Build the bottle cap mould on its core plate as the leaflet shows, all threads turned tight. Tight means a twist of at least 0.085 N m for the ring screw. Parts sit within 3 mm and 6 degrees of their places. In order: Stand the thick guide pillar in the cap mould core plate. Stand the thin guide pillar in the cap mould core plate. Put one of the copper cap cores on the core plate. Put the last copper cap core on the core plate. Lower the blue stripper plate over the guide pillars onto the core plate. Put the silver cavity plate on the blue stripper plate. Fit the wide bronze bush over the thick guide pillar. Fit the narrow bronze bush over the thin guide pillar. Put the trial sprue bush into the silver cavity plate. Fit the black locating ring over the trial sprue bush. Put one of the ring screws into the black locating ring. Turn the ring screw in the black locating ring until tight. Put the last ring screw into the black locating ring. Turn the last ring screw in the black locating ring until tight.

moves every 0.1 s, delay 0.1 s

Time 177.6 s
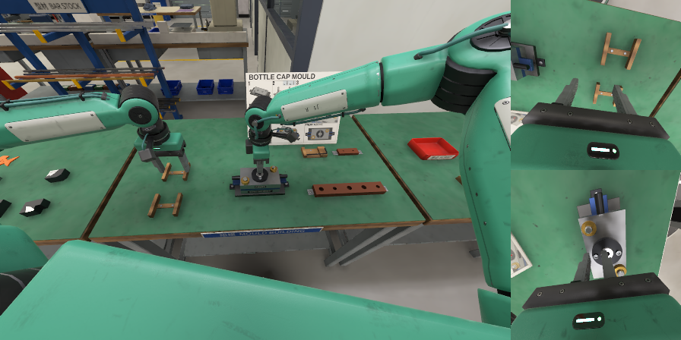C550 R505617350500600499505499400022e583523317 L437605338499600499400499495067e355546296

R515475491500495500500
R525477486500491500507
R531478484500487500500
R533478483500484500506
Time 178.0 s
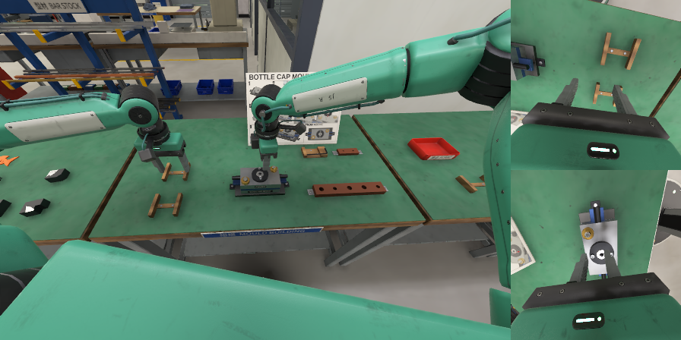C550 R512606346500600499515499401031e594516311 L438605338499600499400499495067e355546296

R535477481500483500500
R537476479500483500506
R536477480500482500500
R534480481500482499505
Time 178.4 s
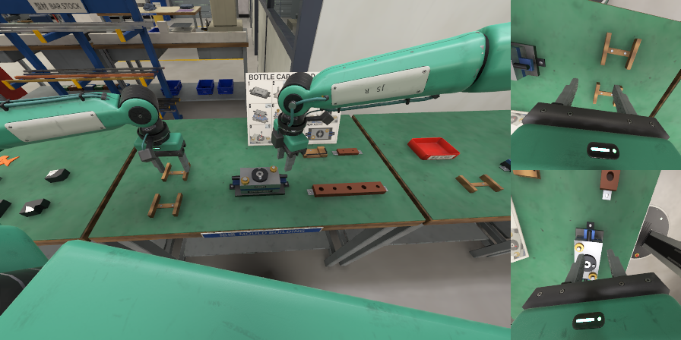C550 R525598339500600500536500407043e607513304 L437605338499600499400499495067e355546296

R530484483499485499500
R525489486499487500500
R520495490500491500500e517500487
R514500492500494500500
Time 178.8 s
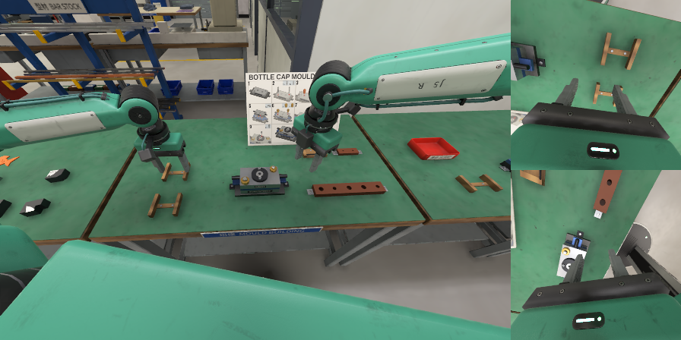C550 R538591332500600499557499418048e620513295 L437605338499600499400499495067e355546296

R507501495
R503501498
hold
hold
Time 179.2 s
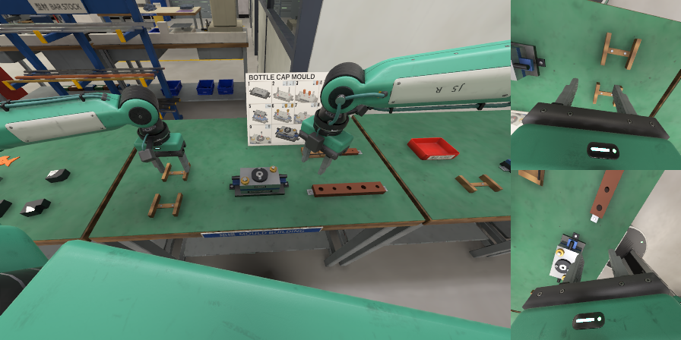C550 R542592331500600499562499421048e623513292 L437605338499600499400499495067e355546296

hold
hold
hold
hold
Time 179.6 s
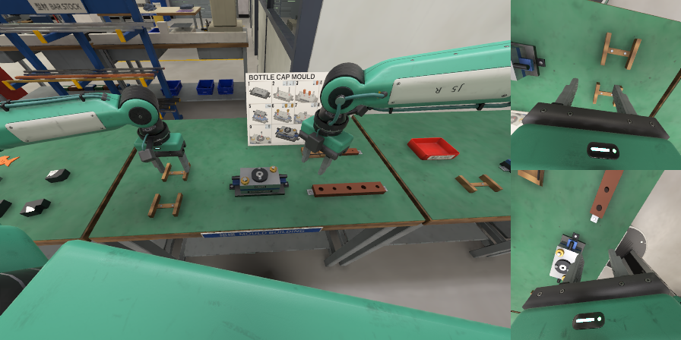C550 R542592331500600499562499421048e623513292 L437605338499600499400499495067e355546296

hold
hold
hold
hold
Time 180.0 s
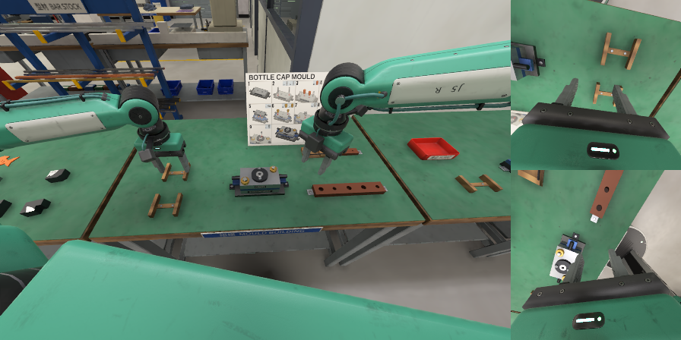C550 R542592331500600499561499421048e623513292 L437605338499600499400499495067e355546296

done
